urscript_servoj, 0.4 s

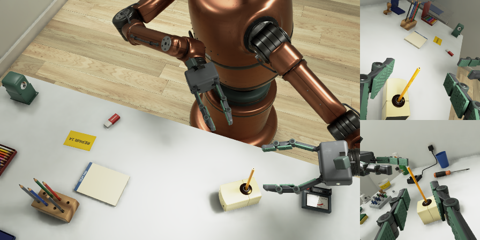R joints 93 6 -53 100 -142 38 47, 401 443 195, 12 99 -11, 98 -13 -18, 40. L joints -18 61 81 84 -59 98 -40, 364 640 224, 78 -49 -40, -46 -87 17, 90. Torso joints 176. Camera 700 876 993, -20 -51 -84, -91 41 -2
servoj([1.6300, 0.0999, -0.9322, 1.7447, -2.4817, 0.6608, 0.8246]) # right
rq_move(181) # right
servoj([-0.3130, 1.0730, 1.4151, 1.4732, -1.0233, 1.7118, -0.6896]) # left
rq_move(89) # left
set_torso([0.176])

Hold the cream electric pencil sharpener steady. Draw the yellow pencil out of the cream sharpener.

servoj([1.7139, -0.0175, -1.1061, 1.4233, -2.4984, 0.2605, 0.7080]) # right
servoj([-0.4833, 0.9973, 1.5487, 1.7532, -1.2448, 1.6428, -0.5262]) # left
set_torso([0.177])
